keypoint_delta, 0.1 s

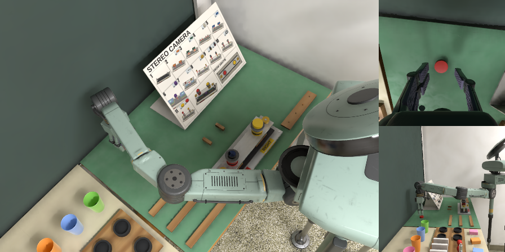R -377 1134 684, 0 100 0, 57 0 82, 58. Base. Camera 2007, -10 84 54, 99 11 0

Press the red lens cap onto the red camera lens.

R500507500 B500500500
